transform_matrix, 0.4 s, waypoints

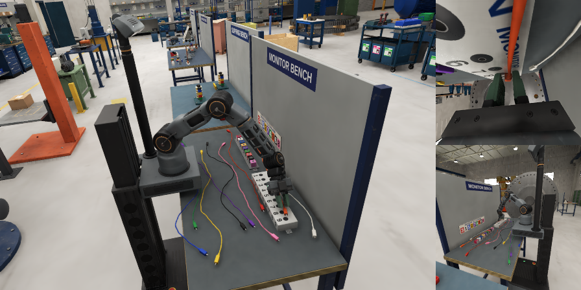R 498 -330 62, 0 -67 -75, 100 0 0, 18. Base. Camera 135 -1137 853, 12 86 -49, 98 -18 -8
matrix: 0.003 1.000 -0.004 0.498 0.746 -0.005 -0.666 -0.330 -0.666 -0.001 -0.746 0.062; gripper: 0.018
base: 0.000 0.000 0.000

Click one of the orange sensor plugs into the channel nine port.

matrix: 0.000 1.000 0.000 0.498 0.746 0.000 -0.666 -0.330 -0.666 0.000 -0.746 0.062; gripper: 0.022
